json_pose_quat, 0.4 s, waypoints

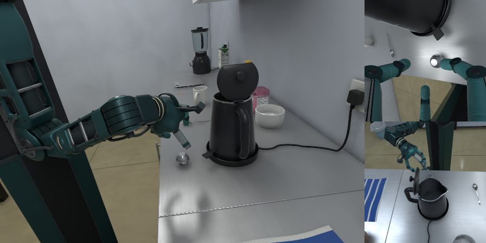R 258 278 142, -19 57 -80, -1 -82 -58, 60, tips 0 -38 152, 33 19 152, -33 19 152. Camera 632 -101 436, -62 66 -43, 76 65 -10
{"arm": {"position": [0.258, 0.278, 0.142], "rotation": [0.303, -0.948, -0.023, 0.090], "gripper": 0.060, "thumb": [0.000, -0.038, 0.152], "index": [0.033, 0.019, 0.152], "middle": [-0.033, 0.019, 0.152]}}

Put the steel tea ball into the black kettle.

{"arm": {"position": [0.237, 0.283, 0.090], "rotation": [0.252, -0.965, -0.048, 0.049], "thumb": [0.000, -0.038, 0.153], "index": [0.034, 0.019, 0.152], "middle": [-0.033, 0.020, 0.152]}}
